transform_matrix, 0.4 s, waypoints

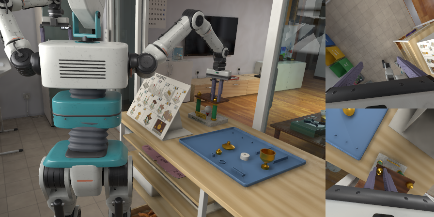R 326 -654 154, 0 0 -100, 66 75 0, 24. L 476 223 382, 0 0 -100, 0 -100 0, 128. Base. Camera -1092 -178 567, 94 -12 -32, -11 -99 5
right matrix: -0.753 0.658 0.003 0.326 0.658 0.753 0.000 -0.654 -0.003 0.002 -1.000 0.154; gripper: 0.024
left matrix: 1.000 0.001 0.000 0.476 0.001 -1.000 -0.001 0.223 0.000 0.001 -1.000 0.382; gripper: 0.128
base: 0.000 0.000 0.000

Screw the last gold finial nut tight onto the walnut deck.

right matrix: -0.751 0.660 0.003 0.326 0.660 0.751 0.001 -0.654 -0.001 0.003 -1.000 0.155; gripper: 0.036
